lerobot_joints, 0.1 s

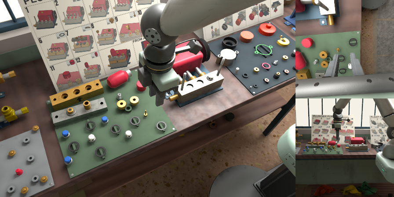R joints 24 26 -22 110 13 47 -53, 390 -320 119, -1 0 -100, 0 100 0, 25. Torso joints 531. Camera 587 5 621, -28 -53 -80, -89 45 1
{"j1.pos": 24.2, "j2.pos": 25.8, "j3.pos": -22.3, "j4.pos": 110.0, "j5.pos": 12.8, "j6.pos": 46.8, "j7.pos": -53.4, "grip.pos": 23, "t1.pos": 530.6}

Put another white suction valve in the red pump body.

{"j1.pos": 22.3, "j2.pos": 31.0, "j3.pos": -20.5, "j4.pos": 104.9, "j5.pos": 14.2, "j6.pos": 46.6, "j7.pos": -50.1, "grip.pos": 23, "t1.pos": 530.5}
